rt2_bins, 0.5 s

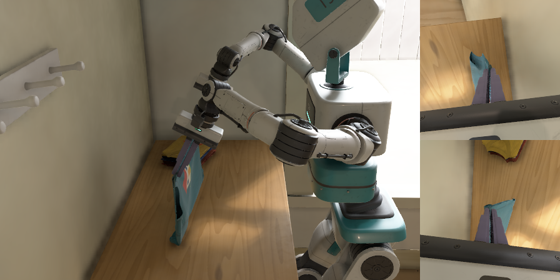R 522 -157 289, 45 0 -89, -89 3 -45, 4. L 536 226 290, 45 0 -89, 89 -6 45, 4. Base. Camera 329 1361 887, 9 -91 -40, -100 -8 -4

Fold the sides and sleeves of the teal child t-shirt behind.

0 164 127 171 126 116 131 247 158 128 171 125 117 133 247 128 128 128
